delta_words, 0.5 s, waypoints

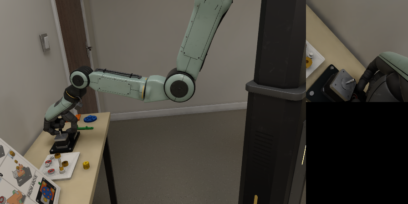R -381 436 820, 0 98 22, -100 2 -8, 8, tips 22 37 129, 24 76 130, 8 52 88, -13 48 78. Base. Camera 1313, -2 36 93, 100 6 0

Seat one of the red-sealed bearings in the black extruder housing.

R right 4 down 1 away 6 tipaway 2 cw 8 tipleft 5 close 6t500504500i501495500m500501502r500500501 B500500500
